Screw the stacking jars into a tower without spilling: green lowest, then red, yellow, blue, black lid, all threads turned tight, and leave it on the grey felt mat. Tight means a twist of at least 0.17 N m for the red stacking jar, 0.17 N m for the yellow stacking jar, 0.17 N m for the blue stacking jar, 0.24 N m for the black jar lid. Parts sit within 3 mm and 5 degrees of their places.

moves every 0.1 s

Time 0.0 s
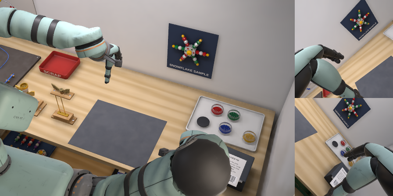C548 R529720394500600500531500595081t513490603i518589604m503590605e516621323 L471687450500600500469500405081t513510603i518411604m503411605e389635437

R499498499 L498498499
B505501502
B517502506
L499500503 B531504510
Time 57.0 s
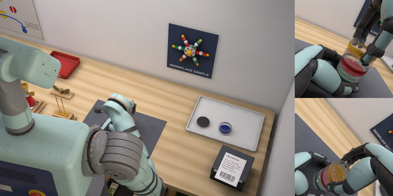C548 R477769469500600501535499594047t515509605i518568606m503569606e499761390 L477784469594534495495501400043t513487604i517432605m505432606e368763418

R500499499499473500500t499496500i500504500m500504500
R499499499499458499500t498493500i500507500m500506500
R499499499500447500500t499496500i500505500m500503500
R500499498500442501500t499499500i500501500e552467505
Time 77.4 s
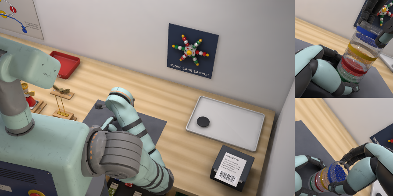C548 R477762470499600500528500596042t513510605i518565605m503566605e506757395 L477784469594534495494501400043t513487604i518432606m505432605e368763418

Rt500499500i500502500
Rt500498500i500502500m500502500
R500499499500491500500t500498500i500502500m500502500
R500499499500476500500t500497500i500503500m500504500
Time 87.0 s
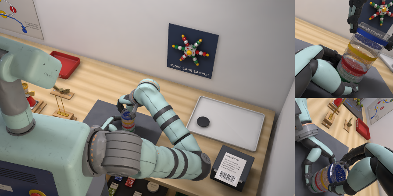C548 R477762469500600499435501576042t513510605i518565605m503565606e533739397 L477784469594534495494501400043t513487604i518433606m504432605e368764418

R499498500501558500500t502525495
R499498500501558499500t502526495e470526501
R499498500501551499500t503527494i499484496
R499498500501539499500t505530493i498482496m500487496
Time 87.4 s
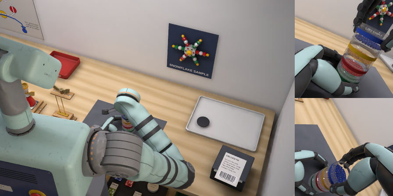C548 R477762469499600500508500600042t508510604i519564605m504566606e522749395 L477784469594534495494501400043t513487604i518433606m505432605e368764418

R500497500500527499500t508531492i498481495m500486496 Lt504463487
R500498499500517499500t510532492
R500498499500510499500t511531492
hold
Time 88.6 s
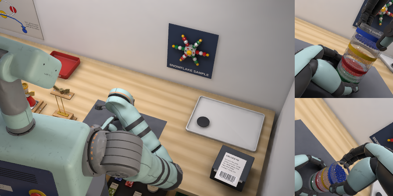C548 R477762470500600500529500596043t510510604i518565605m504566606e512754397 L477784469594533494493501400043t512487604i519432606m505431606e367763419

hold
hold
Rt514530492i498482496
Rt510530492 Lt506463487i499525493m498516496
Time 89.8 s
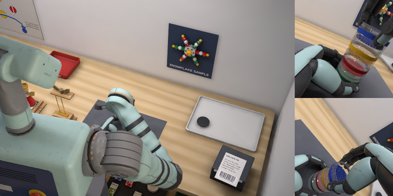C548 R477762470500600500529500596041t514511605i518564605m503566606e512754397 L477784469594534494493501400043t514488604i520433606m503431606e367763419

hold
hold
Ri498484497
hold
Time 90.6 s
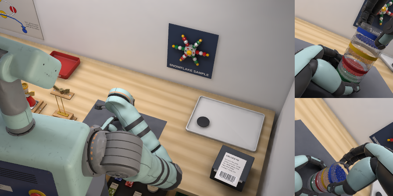C548 R477762469500600500529500596046t514508605i518566605m503567606e512754397 L477784469594534494494501400043t515488604i520433605m503432605e367763419

R500492499t501499500i500502500m500502500
R500481499t501498500i500502500m500502500
R510475501500497499500t500494500i500508500m500508500
R528476503500492499500t499493500i499509500m500508500 Lm501514497
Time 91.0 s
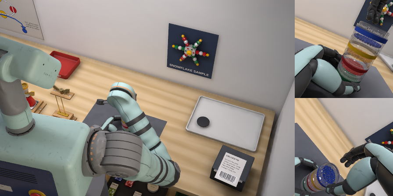C548 R481755470500600500526500597055t514505605i518572606m503573606e511754399 L477784469594534495494501400043t516488604i520433605m503432605e368764418

R543485504499486500500t499495500
R553496504499479500500t499498500m500503499
R557506505500475500500t499500500i500501500m500501499
R556512506501475501500e524487470
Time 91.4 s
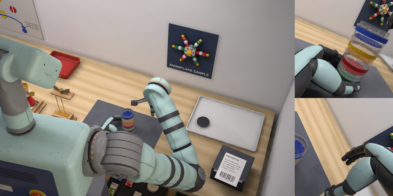C548 R504755472500600499493501600063t513501605i518577605m503577605e529745390 L477784469594534495495501400043t516488604i520433605m504432605e368764418

R555517506501475501500e514492478 Lt501462487i497524494
R554519505501474499500e511492489
R554519505501474499500e509491500
R555519506500475499500e508489510
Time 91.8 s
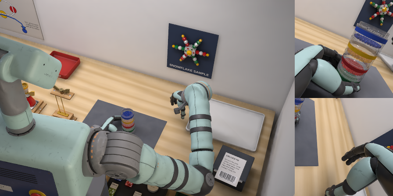C548 R526762474500600499460500592062t513502605i518577605m503577605e534741385 L477784469594534495495501400043t515488604i518433605m503432605e368763418

R553519506500475499500e507487520
R551518505500474499500e506484529
R542514504500477499500
R529510503500483499500 Lt500462487
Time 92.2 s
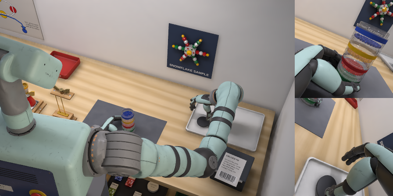C548 R550771476499600500427499569062t513502605i518577605m503577605e537734396 L477784469594534495495501400043t515488604i518433605m503432605e368764418

R517505501500489498500
R506501499500495498500
hold
hold
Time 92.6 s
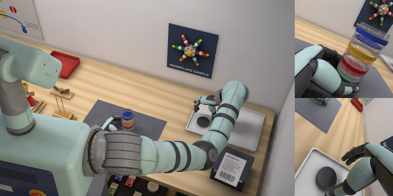C548 R553773476500600500422500563062t513502605i518577605m503577605e537731401 L477784469594534495495501400043t514488604i518433605m503432605e368764418

hold
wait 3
R499499500
hold
hold
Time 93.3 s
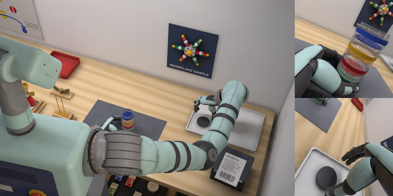C548 R553773476500600500423500563062t513502605i518577605m503577605e537731401 L477784469594534495495501400043t514488604i518433605m503432605e368764418

R498506500
R497514500
R497519500501500500500
R498521500
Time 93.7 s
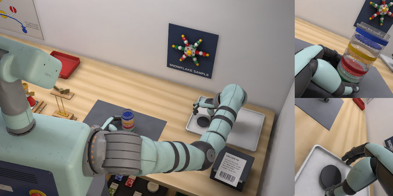C548 R552779476500600500423500563062t513502605i518577605m503577605e535733402 L477784469594534495495501400043t514488604i518433605m503432605e368764418

R498516499
R498509499t500501500i500497500m500497500
R499504499t500507500i500492500m500491500
Rt500511500i500488500m500488500
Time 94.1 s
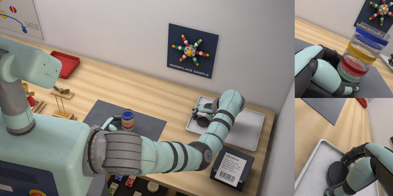C548 R552784476500600500423500563057t513503605i518573605m503573605e534735403 L477784469594534495495501400043t514488604i518433605m503432605e368764418

Rt500510500i500490500m500490500
Rt500504500i500495500m500495500
Rt500512499i500493499
Rt502527495i499484497m501493498
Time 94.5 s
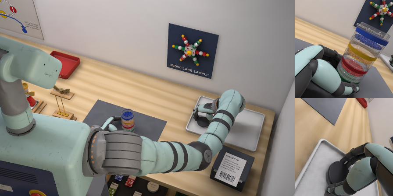C548 R552784476500600500423500563047t513508605i518567606m503567605e534735403 L477784469594534495495501400043t514488604i518433605m503432605e368764418

Rt503539489i499477494m501489497
Rt503537489m501488496 Lt500462487
R499497500t503538488i499474493m501484496
R499489500
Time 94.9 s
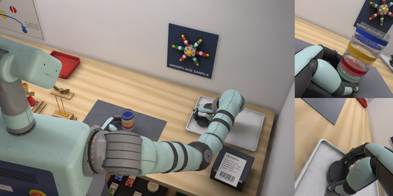C548 R552784476500600500423500563044t513510605i518566605m503567605e534734403 L477784469594534495495501400043t513488604i518433605m503432605e368764418

R497479499500499500500
R487470497500493500500t502536489i499475493m501485496
R474464497500485500500t502532492i499478495m501487497
R459467495500476500500t501528493i499480495m501488497
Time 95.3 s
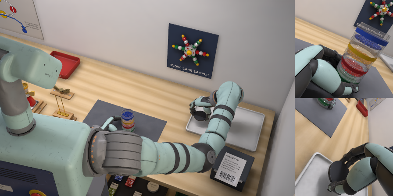C548 R547773476501600501416500554044t513510605i519566605m503567605e536733400 L477784469594534495495501400043t513488604i518433605m503432605e368764418

R446473493499469500500t501525495i498483497m500489498
R441476493499465501500t501523496i498484497m500490498
R440477493499465501500i499485497
R441477492499466501500
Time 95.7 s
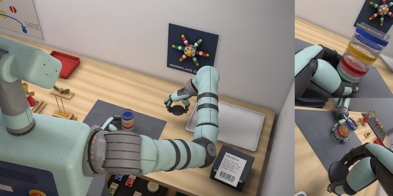C548 R522762473501600501400501508045t513509605i518566605m503566605e537730404 L477784469594534495495501400043t513488604i518433605m503432605e368764418

R440477492499465501500t502530493i499481496m501489497e493490524
R439479492499465501500t503537490i499477494m501487496e489490529
R440483493499465501500t503539488i499475493m501486496e487488531
R442492493499465501500e485487533
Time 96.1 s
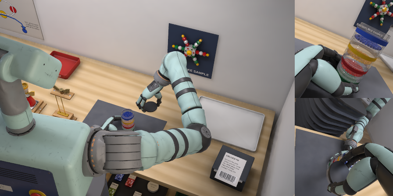C548 R496754470501600501410501456044t513509605i519565605m503566605e533726415 L477784469594534495495501400043t513488604i518433605m503432605e368763418

R448500494500467501500m501486496e483487532
R460504495500473501500t503537489i498476494e484488526
R473503496499480501500t503534491i498478495m501487497e487490519
R486501498500489501500t502530493i498481496m501489497e493495510
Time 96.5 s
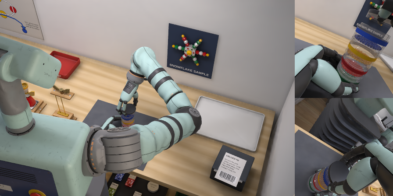C548 R479755469501600500435501424044t513509605i519565605m503566605e527720427 L477784469594534495495501400043t513488604i518433605m504432605e368763418

Rt502527494i498483496m501490497
R499499499t501524496i498485497m501491498
Rt501522496i499486497
hold
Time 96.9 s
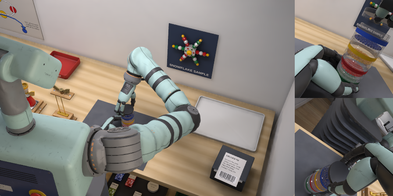C548 R478756468500600501437500422045t513509605i518566605m503566605e526720427 L477784469594534495495501400043t513488604i518433605m504432605e368764418

Rt502527495i499483497m501490498
R499500499t503536490i499478494m501487496
R499502499499500500500t503539488i499476493m501486496
R499505499i499475493
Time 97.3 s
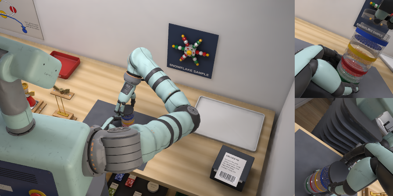C548 R478756468500600500437500422044t513509604i519565605m503566605e526721427 L477784469594534495495501400043t513488604i518433605m504432605e368764418

R500506499t503539488m501486496
R500505499500509500500t503538489
R499502500500525499500t503535490i498478494m501487496
R498500499500540499500t503531492i498481495m501488497
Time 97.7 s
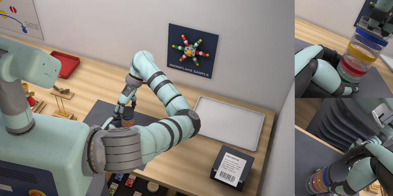C548 R478758468500600499425500434044t512509605i519565605m503566605e527724424 L477784469594534495495501400043t513488604i518433605m504432605e368764418

R498501499500551500500t503528494i498483496m501490497e511526464
R498500500500557500500t503526495i498485497m501491498
R498500501501559500500e509523458
R499501501501559500500t503527495e505522460
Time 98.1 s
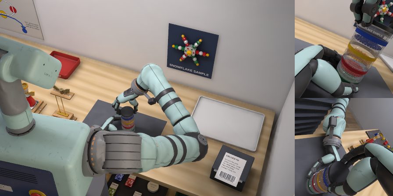C548 R477759468501600499401501511044t513508604i518565605m503566605e532734407 L477784469594534495494501400043t512488604i518433605m504432605e368763418

R499501501501558500500t503530494i499483497m501490498
R499500501501558500500t503534492i499480496m501488498e496517473
R499501501500558500500t503536490i499478494m501487497e488519482
R499501501500559500500t503536490i499477494
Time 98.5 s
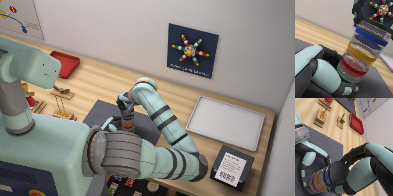C548 R477759469500600499436501577044t513509605i518566605m503566605e530741396 L477784469594534495494501400043t512488604i518433605m504432605e368763418

R499501501501559499500e472524502
R500500501501554499500t503535491i498478495 Lt503462487
R500500501501547499500
R500500500500533499500t502518498i499489499m500493499
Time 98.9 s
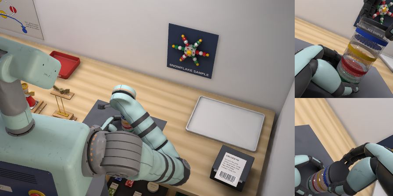C548 R477759470499600500522500598044t512509605i518565605m504566605e516751399 L477784469594534495494501400043t513488604i518433605m504432605e368763418

Rt500501500i501500500m500500501
R500500500500503499500t500499500i501501500m500501500
Rt500499500i500501500m500502500
R499500499500491500500t500499500i500502500
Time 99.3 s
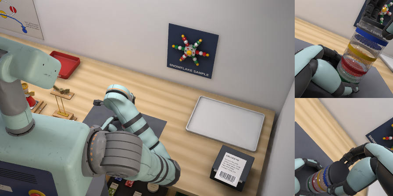C548 R477759470500600500534500594048t512506605i519567605m503567605e511753400 L477784469594534495494501400043t513488604i518433605m504432605e368763418

R499499498500476500500t500498500i500502500m500503500
R499499498500461500500t500496500i500506500m500506500e542476491
R499499498500449500500t500498500i499505500m500505500
R500498498500443501500t501500500m500502500e534474493
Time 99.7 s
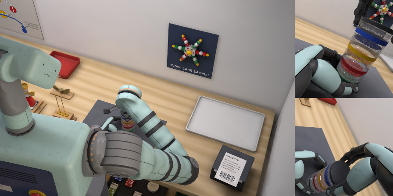C548 R477759469501600499480501598057t512503605i519572606m503573605e527744397 L477784469594534495495501400043t513488604i518433605m504432605e368763418

R500497499500442502500t500502500
R500497499500442502500e515480511
R500498499500442501500
R500498499500442501500e499483530
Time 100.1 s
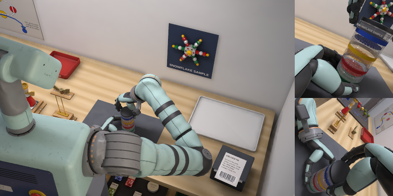C548 R477759468501600500412501547056t512505605i518573605m503573605e534735401 L477784469594534495495501400043t513488604i518433605m504432605e368764418

R500498499499442501500
R499497500499442501500e489481541
R500497500499442501500
R500497500500446500500t500505500i500495500m500495500
